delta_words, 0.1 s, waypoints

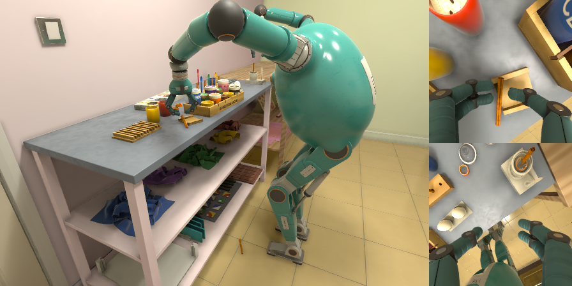R 270 124 1567, 1 100 0, 88 -1 48, 61, tips 0 -40 145, 12 38 147, -12 38 147. L -140 296 943, -4 99 11, 96 0 30, 21, tips 0 20 130, 12 -19 131, -12 -18 131. Base. Camera 1167, -1 41 91, 100 3 0

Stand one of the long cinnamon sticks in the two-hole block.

R up 1 tipaway 0 open 1t500501500i500500500m500499500 L down 14 tipaway 0 close 1t500500499i500501500m500500500 B500499500
